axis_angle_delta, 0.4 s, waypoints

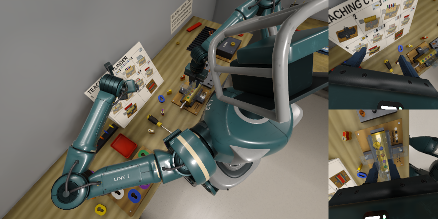R 344 -103 141, 1 0 -100, -94 -33 -1, 28. L 438 237 281, 47 -23 -85, -43 -90 0, 90. Base. Camera -1 299 823, 41 -23 -88, -59 -81 -7

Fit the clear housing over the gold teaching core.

right position: 0.1 0.1 -0.3; rotation: 0.01 -0.38 0.92 0.1; gripper: 0.0
left position: 0.0 0.0 0.0
